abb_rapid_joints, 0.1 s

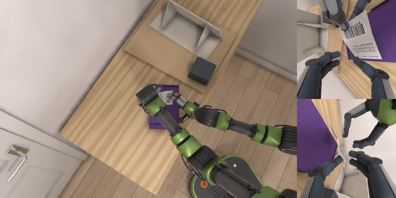R joints -43 18 72 -18 -58 28, 639 177 966, 92 31 -24, 21 12 97, 13, tips 0 -17 145, 12 14 146, -12 14 146. L joints 10 30 69 4 -97 -63, 700 238 968, 41 -56 -72, -43 58 -70, 31, tips 0 25 145, 12 -23 147, -12 -23 146. Torso joints 726. Base. Camera 323 486 2144, 29 -16 -94, -48 -88 0
T_ROB_R: MoveAbsJ [-42.6,18.2,72.2,-18.3,-58.2,27.6], vmax, fine, tool0;
T_ROB_R: g_MoveTo 13.3;
T_ROB_R: Set_thumb [0.0,-16.6,145.5];
T_ROB_R: Set_index [11.5,13.9,146.2];
T_ROB_R: Set_middle [-11.5,13.7,146.4];
T_ROB_L: MoveAbsJ [10.3,30.1,69.1,3.7,-97.2,-63.5], vmax, fine, tool0;
T_ROB_L: g_MoveTo 30.7;
T_ROB_L: Set_thumb [0.0,24.7,145.3];
T_ROB_L: Set_index [11.5,-23.1,146.5];
T_ROB_L: Set_middle [-11.5,-23.2,146.1];
Set_torso [725.7];
Set_base [0.0,0.0,0.0];

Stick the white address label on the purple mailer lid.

T_ROB_R: g_MoveTo 12.7;
T_ROB_R: Set_thumb [0.0,-16.2,145.2];
T_ROB_R: Set_index [11.5,14.0,146.2];
T_ROB_R: Set_middle [-11.5,13.8,146.3];
T_ROB_L: g_MoveTo 30.9;
T_ROB_L: Set_thumb [0.0,24.3,145.0];
T_ROB_L: Set_index [11.5,-23.2,146.4];
T_ROB_L: Set_middle [-11.5,-23.3,146.1];
